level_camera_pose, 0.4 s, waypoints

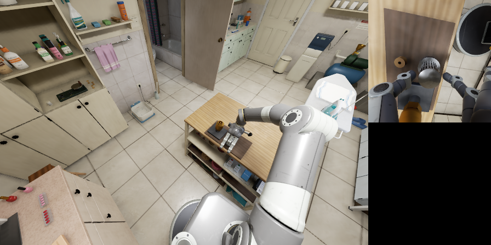R 373 853 509, -2 100 -2, -61 -3 -79, 65, tips 0 -45 176, 30 125 157, 0 43 178, -30 124 157. Base. Camera 941, 0 78 62, 100 0 0
R593713377498600498439497421065t500500500i500500500m500500500r500500500 B500500500

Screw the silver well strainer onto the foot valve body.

R593713377499600498440498420055t500505500m500495500
